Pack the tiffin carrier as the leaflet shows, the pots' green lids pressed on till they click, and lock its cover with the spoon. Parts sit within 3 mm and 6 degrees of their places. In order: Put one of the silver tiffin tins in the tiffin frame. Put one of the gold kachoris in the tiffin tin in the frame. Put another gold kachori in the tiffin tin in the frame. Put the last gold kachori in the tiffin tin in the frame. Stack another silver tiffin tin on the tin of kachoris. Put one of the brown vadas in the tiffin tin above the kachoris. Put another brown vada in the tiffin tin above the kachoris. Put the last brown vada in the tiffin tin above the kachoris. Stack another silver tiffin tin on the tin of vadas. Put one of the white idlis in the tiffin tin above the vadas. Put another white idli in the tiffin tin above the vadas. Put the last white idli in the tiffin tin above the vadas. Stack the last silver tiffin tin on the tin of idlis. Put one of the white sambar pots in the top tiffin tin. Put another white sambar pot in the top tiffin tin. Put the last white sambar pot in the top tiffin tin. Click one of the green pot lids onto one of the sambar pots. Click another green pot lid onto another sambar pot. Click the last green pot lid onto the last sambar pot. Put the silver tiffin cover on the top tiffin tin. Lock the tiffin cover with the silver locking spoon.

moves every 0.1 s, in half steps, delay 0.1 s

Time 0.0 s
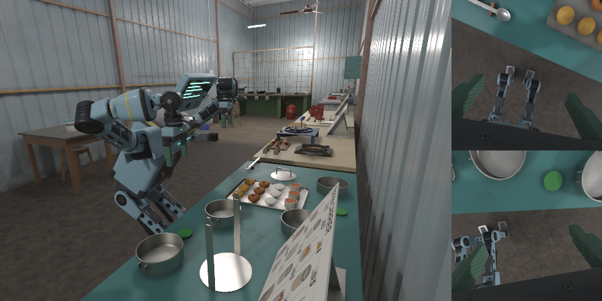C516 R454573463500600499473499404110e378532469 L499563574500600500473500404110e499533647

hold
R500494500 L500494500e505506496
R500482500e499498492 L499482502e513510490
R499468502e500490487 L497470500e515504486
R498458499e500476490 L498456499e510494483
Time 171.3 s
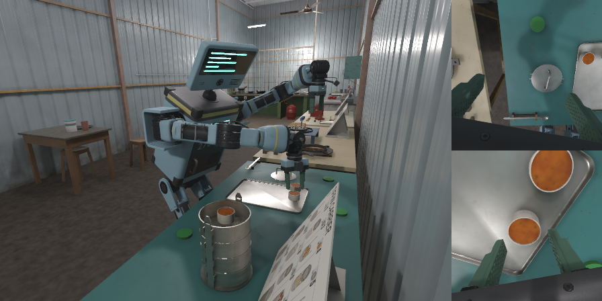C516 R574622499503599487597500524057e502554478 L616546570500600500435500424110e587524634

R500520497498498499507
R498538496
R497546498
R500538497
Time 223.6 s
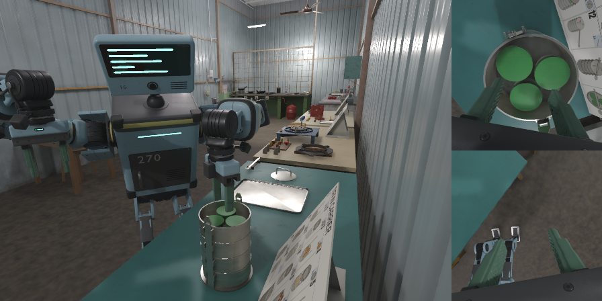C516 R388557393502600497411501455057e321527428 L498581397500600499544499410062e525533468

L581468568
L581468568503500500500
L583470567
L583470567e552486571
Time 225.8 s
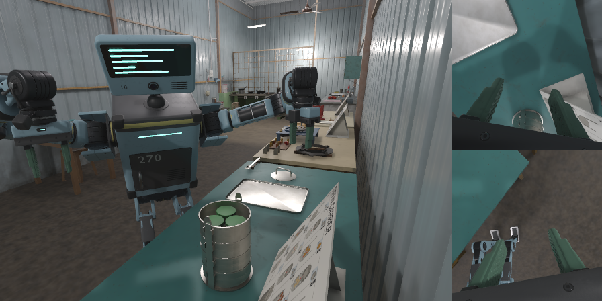C516 R390557393502600497411501454057e323527427 L562557450500600500546500411062e563530524

B485520537
B482523545
B480527551
B477529557
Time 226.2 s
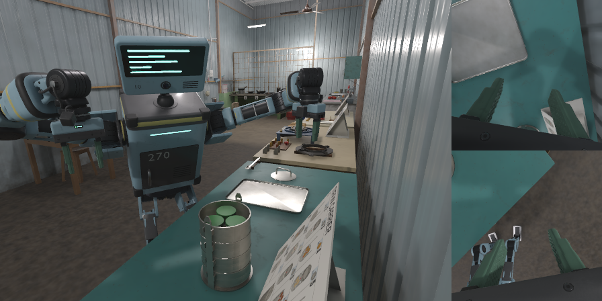C516 R411557400503600497417501444057e341527426 L576557476500600500555500417062e568530548

B475532562
B474533565
B473534567
B472535568
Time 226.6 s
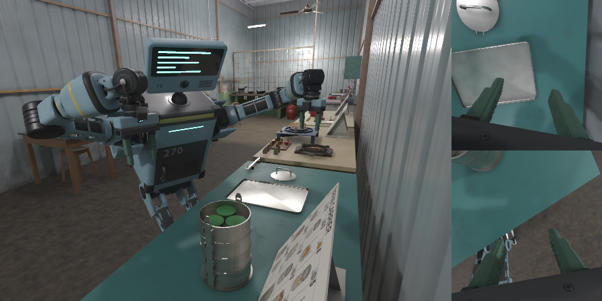C516 R444557416503600498429500430057e370527429 L592557521500600500570500428062e571530591

B472535568
B473534567
B474533564
B476531560
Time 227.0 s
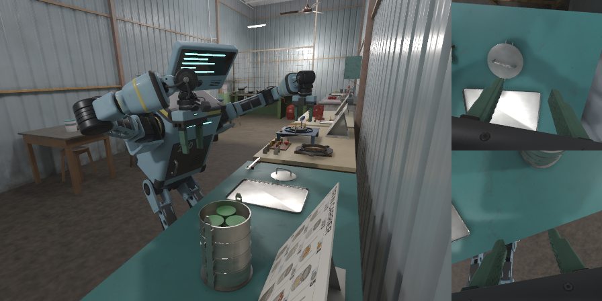C516 R476557441503600498445500416057e402527438 L599558575500600500583500444062e564530638

B478528555
B480525549
B483522542
B487518534
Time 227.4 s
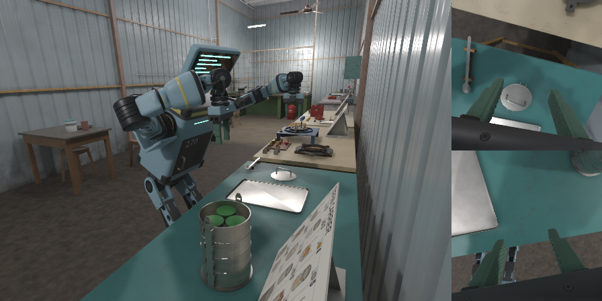C516 R499557466504600499460500408057e426527450 L597558619500600500591500459062e552530675

B490513526
B494509518
B497504509
hold
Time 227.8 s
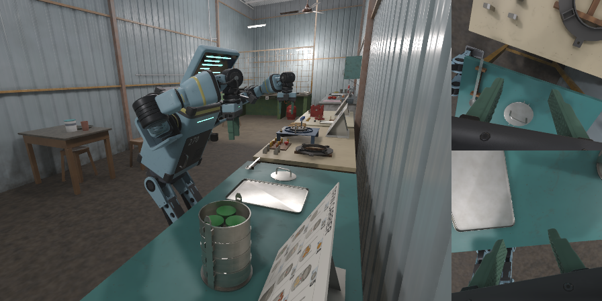C516 R508557480504600499468500405057e437527458 L593557640500600500594500467062e543530692

hold
hold
hold
hold
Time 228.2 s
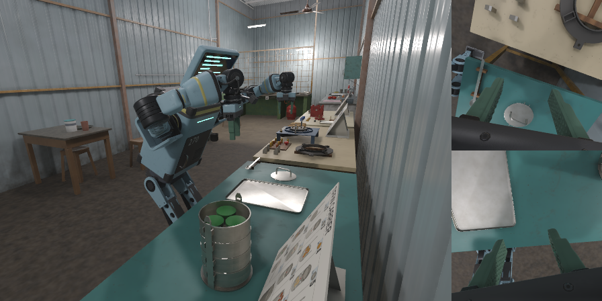C516 R508557480504600499468500405057e437527458 L593557640500600500595500467062e543530693

hold
hold
R512508517502486501500
R527516538500470503500
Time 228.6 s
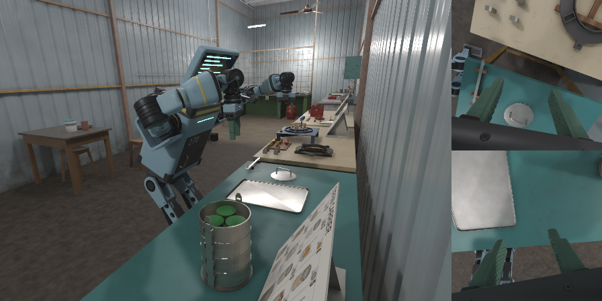C516 R508557480504600499468500405057e437527458 L593557641500600500595500467062e543530693

R539522552499460504500
R543526557501454506500
R543526559501452506500
R544526558499452504500e561498525
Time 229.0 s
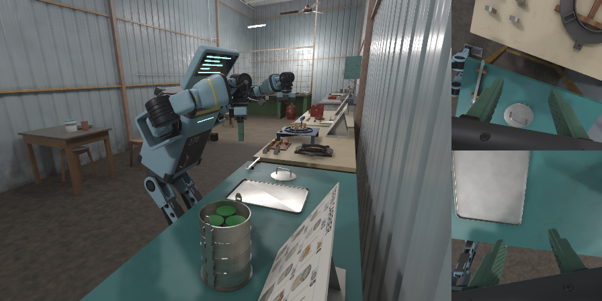C516 R516562490501600500496500400057e447527461 L593557641500600500595500467062e543530693

R544526558499452504500e560496530
R543526559499452504500
R544526558499452504500
R544524558498452503500
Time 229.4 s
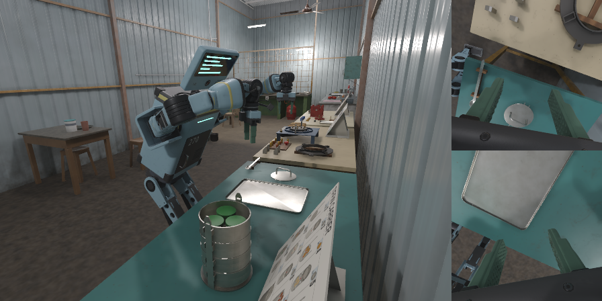C516 R525567503497600499533500405057e461527467 L593558641500600500595500467062e543531693

R543526557498452503500
R544526558498452503500e558504546
R545526556495452504500
R545526556496452502500
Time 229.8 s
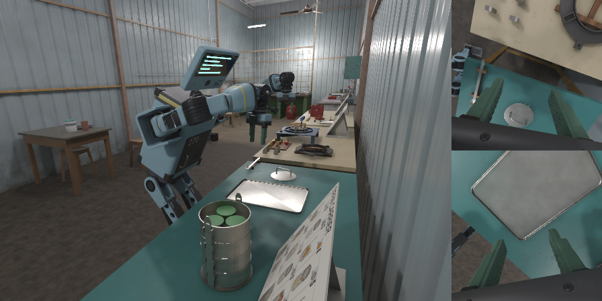C516 R535573516494600496565501424057e475529476 L593557641500600500595500467062e543530693

R545528556496452502500
R545526556496452502500
R545526556496452502500e546510559
R547526557494452501500e539504562
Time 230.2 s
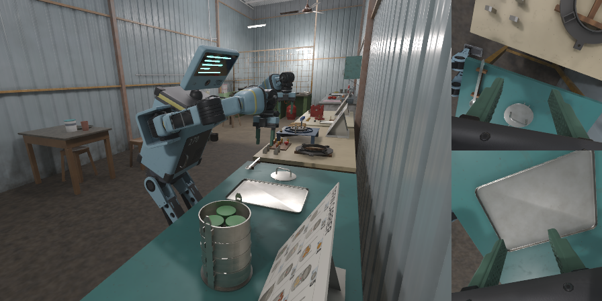C516 R545579529494599490588500453057e487532488 L593557641500600500595500467062e543530693

R547524557496452499500
R547526557494452501500
R547524557496452499500
R547528557496452499500
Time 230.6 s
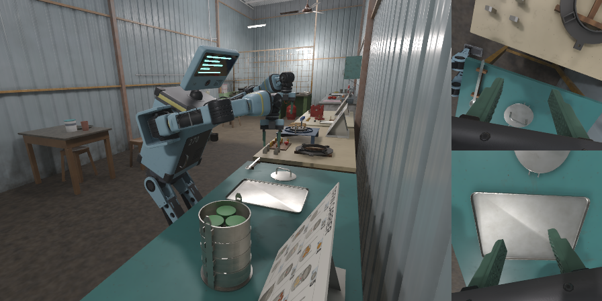C516 R556584541498599485599501488057e496534503 L593557641500600500595500467062e543530693

R545528556494452498500
R545532553494452498500
R541538548495450496500e515516554
R538542543495450496500
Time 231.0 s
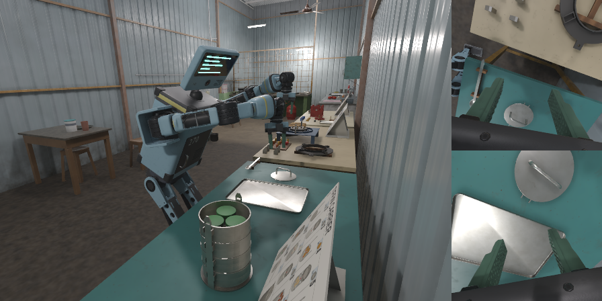C516 R566591554504598482597501524057e502539518 L593557641500600500595500467062e543530693

R533548540495452496500
R529558534497452498500
R524566528498452496500e506550512
R518570519496454495500
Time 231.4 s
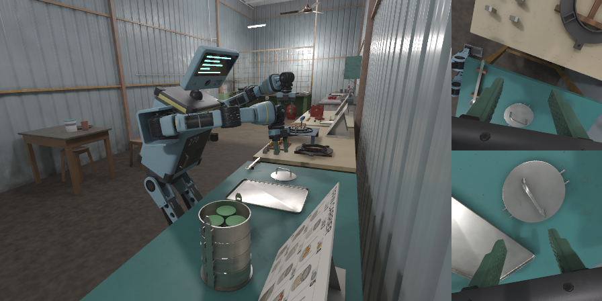C516 R573602562513597481581501558057e504545527 L593557641500600500595500467062e543530693

R512562511498462496500
R505548506500472497500
R502526501500486497500
hold
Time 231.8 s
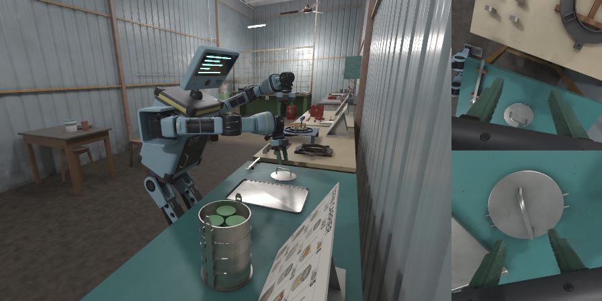C516 R576615565520597485561500579057e504554527 L593557641500600500595500467062e543530693

R500500500
hold
R500498500
R500484500
R499470494500502500500
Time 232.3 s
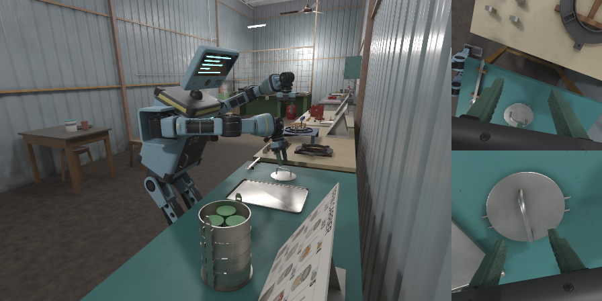C516 R576616565521597485560500580057e504554526 L593557641500600500595500467062e543530693

R494466478500510500500
R490472463499516502500
R492484461500516500500
R494492468500514500500
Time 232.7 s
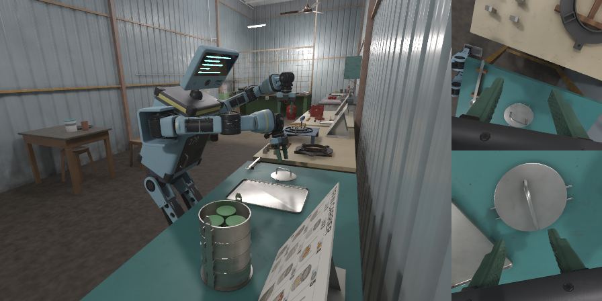C516 R575610561520597483565500576057e504551522 L593557641500600500595500467062e543530693

R496498482500510500500
hold
hold
hold
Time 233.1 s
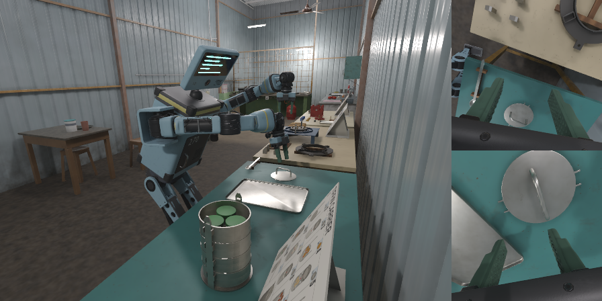C516 R574609557519597482570499571057e503550519 L593557641500600500595500467062e543530693

B500498504
B501492515
B503484530
B505476543
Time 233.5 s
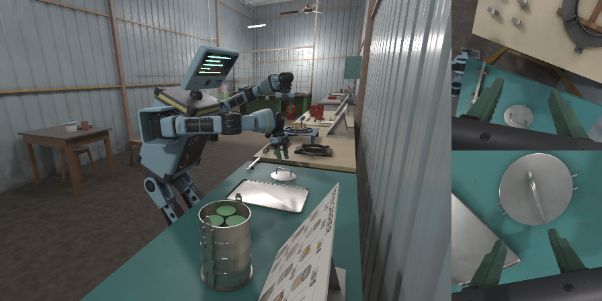C516 R575609559519597482568500573057e504550519 L591558644500600500595500470062e541530694

B505472551
B506471554
B505472552
B504477544
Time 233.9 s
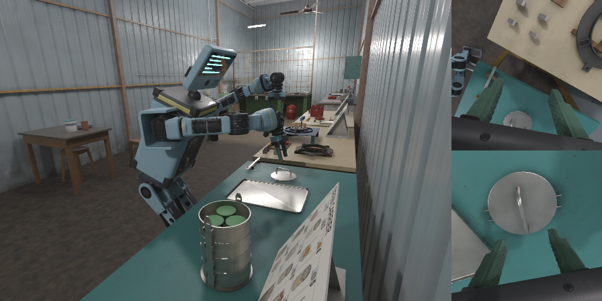C516 R576609569522597486556500583057e512550519 L579557655500600500599500485062e523530697

B503484530
B502492515
hold
hold
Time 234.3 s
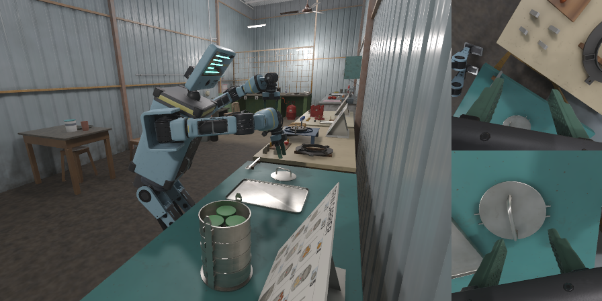C516 R577609574523597488549500587057e518550519 L573557660500600500600500493062e511530698

hold
hold
hold
hold
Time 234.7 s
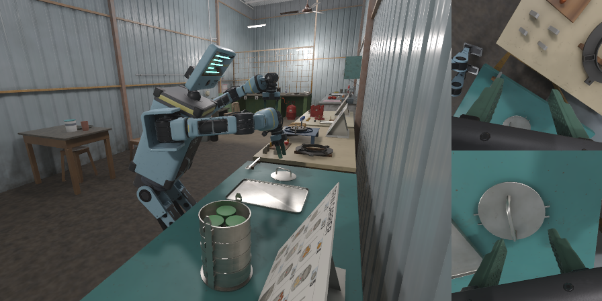C516 R577609574523597487549500587057e518550520 L573557660500600500600500493062e511530698

hold
R502518481500508500500
R502536464500516500500
R503542460500516500500
R504534465500514500500
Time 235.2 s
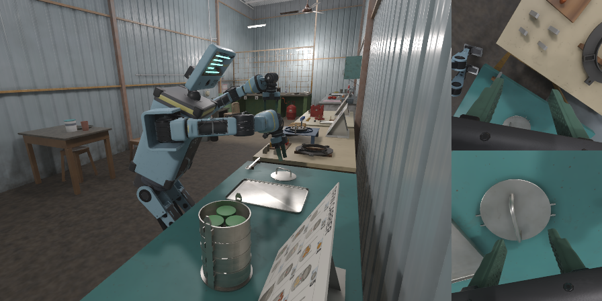C516 R577613570522596486554500584057e518552517 L573557660500600500600500493062e511530698

R501520478
R499506494500504500500
hold
hold
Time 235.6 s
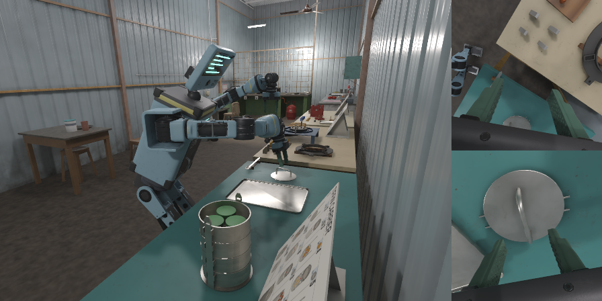C516 R577617565521596485560500580057e518555514 L573557660500600500600500493062e511530698

R502520501500500500479
R502542501
R502548501
R502538501
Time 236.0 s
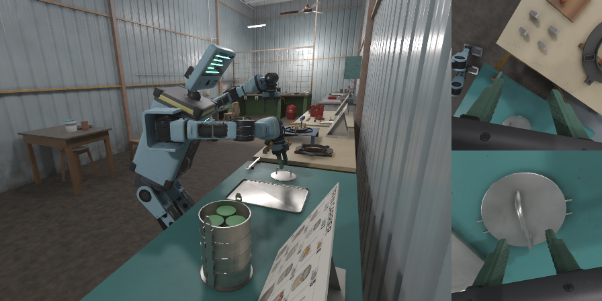C516 R577622566521597484560500580043e518558515 L573557660500600500600500493062e511530698

R500522500
hold
hold
R500502500500500503464
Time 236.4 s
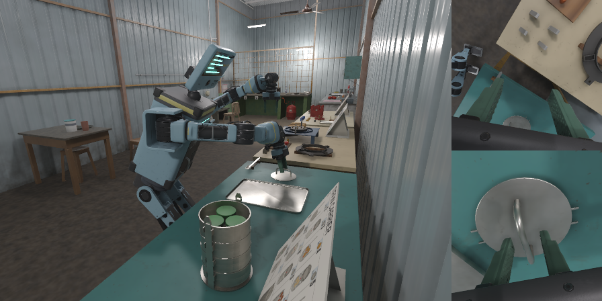C516 R577627566521596484560500580036e518561515 L573557660500600500600500493062e511530698

hold
R500500500500500500500
hold
hold
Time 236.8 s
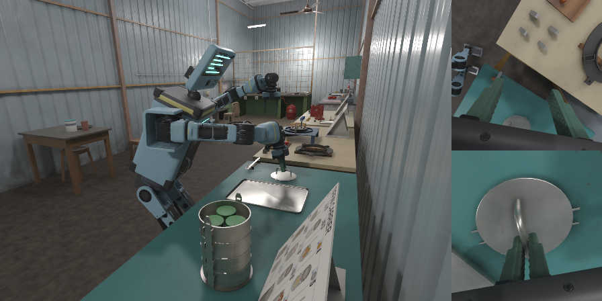C516 R577628566520597484560500580007e518561516 L573557660500600500600500493062e511530698

hold
R500496500
R498474499500512500500
R498450499500524500500e501468506
R496428495500536500500e501456508
R494416485500544500500e502456504
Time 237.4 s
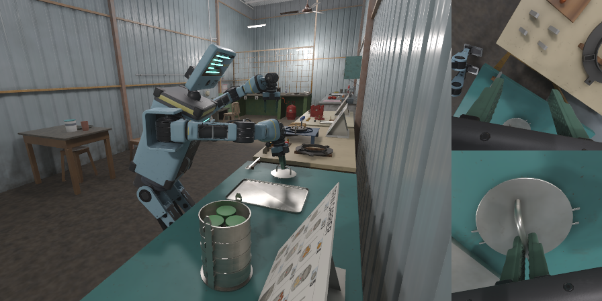C516 R577622566519597483567500574007e518558516 L573557660500600500600500493062e511530698

R491418476500548500500e501460496
R488426466498548499500e500462487
R483434455499548502500e496464472
R478442446499548502500e496466462
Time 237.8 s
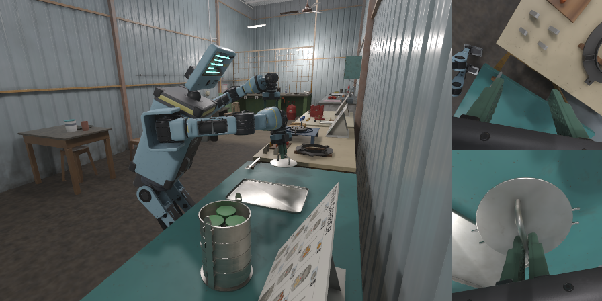C516 R575605561512597477589500546007e518549515 L573557660500600500600500493062e511530698

R475452434499548502500
R473458425500548500500
R469466417500546500500e487472428
R466470412499546502500e481466426
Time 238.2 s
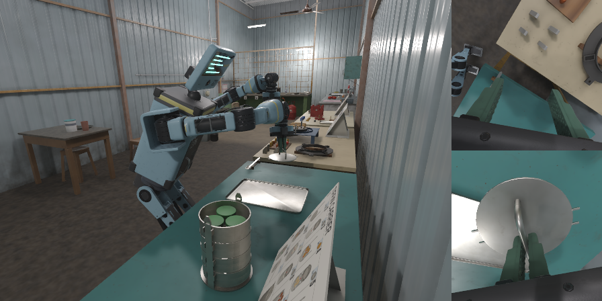C516 R570594547503597475599500511007e517543503 L573557660500600500600500493062e511530698

R465472409499548502500e475460426
R467472410500548500500e471462426
R467470410500548500500e464460431 Le500498500
R467468410502548501500e460460433
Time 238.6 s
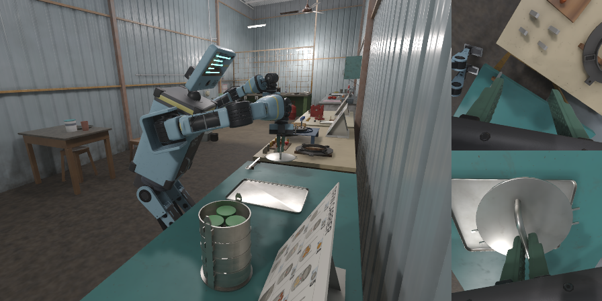C516 R563587527494597475597500475007e511535487 L573558660500600500600500493062e511531698

R466472412500548503500e461476436
R467472413499548502500e460480440
R469472412499548502500e455470447
R469466412500548500500e451472446
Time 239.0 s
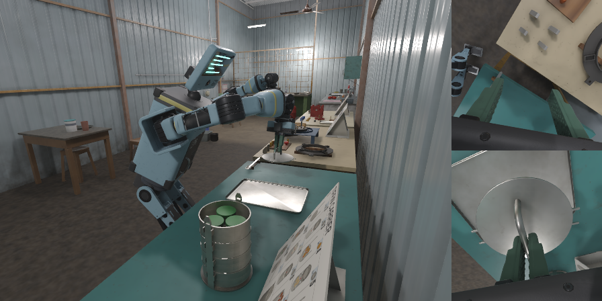C516 R555581508484597479581501442007e503528472 L573558660500600500600500493062e511530698

R467470413500548500500e454484448
R469468414500548500500
R469470414500548500500
R469470414499548502500
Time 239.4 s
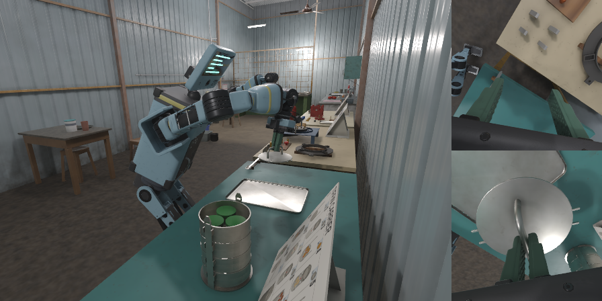C516 R548574489478597486555501416007e492524461 L573557660500600500600500493062e511530698

R469470414499548502500
R471470416500546500500e455494467
R472470414498546499500e456496469
R472470414498548499500e460498473
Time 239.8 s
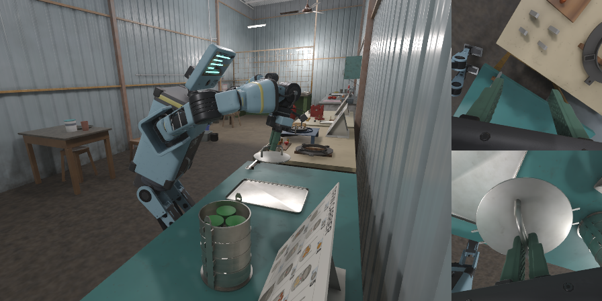C516 R541568470474596495521501402007e482524452 L573558660500600500600500493062e511530698

R471470416500548500500e462498477
R471470416500546500500e467496480
R472472417499546502500e471490488
R474476418499548502500e475486494
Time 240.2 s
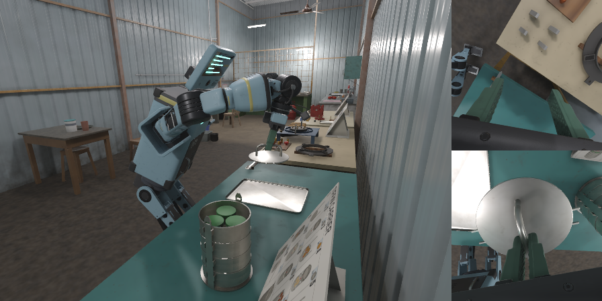C516 R535561451474597504485501401007e473523446 L573557660500600500600500493062e511530698

R476486425500548500500e478492493
R479496434498548499500e480500490
R483514445497548500500e485514486
R487530458500546500500
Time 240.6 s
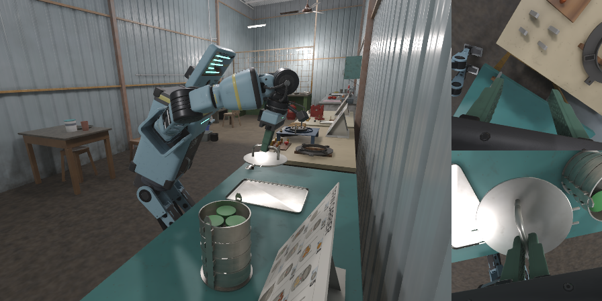C516 R529558434477596513450500414007e468522444 L573557660500600500600500493062e511530698

R492540474500538500500
R497538488500528500500
R500524497500516500500
hold
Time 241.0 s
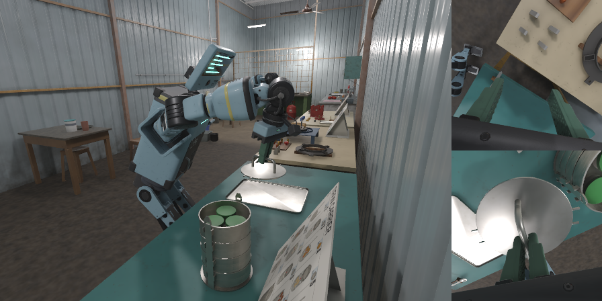C516 R527566427482596519427500432007e465527441 L573557660500600500600500493062e511530698

hold
hold
R485498484500496500500
R468498463500492500500
